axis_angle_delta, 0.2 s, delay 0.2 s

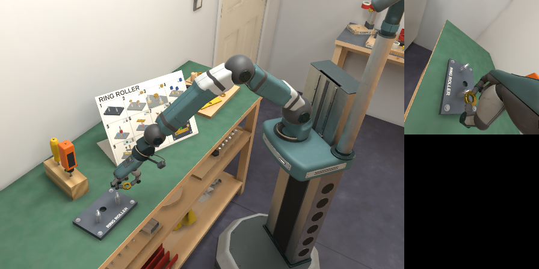R 726 -11 89, -1 -8 -100, 100 7 -1, 15, tips 17 26 106, 17 67 108, 6 45 63. Base. Camera 912 993 1133, -33 -71 -62, -92 38 7

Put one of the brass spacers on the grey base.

position: 3.8 0.1 -1.4; rotation: 0.04 -1.00 -0.04 0.7; gripper: 0.0; thumb: 0.1 0.8 -0.4; index: 0.1 -0.8 -0.3; middle: 0.0 0.0 0.0
